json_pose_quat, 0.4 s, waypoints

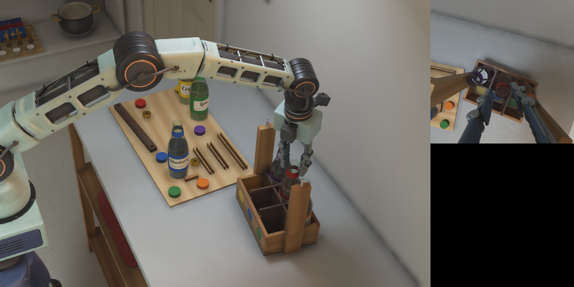R 704 -113 198, 10 6 -99, 51 -86 0, 39. Base. Camera 35 -1055 1309, 32 66 -68, 91 -41 3
{"arm": {"position": [0.704, -0.113, 0.198], "rotation": [0.017, -0.963, -0.263, -0.059], "gripper": 0.039}, "base": [0.000, 0.000, 0.000]}

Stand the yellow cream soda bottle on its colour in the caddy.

{"arm": {"position": [0.704, -0.113, 0.218], "rotation": [0.019, -0.964, -0.259, -0.061], "gripper": 0.045}}
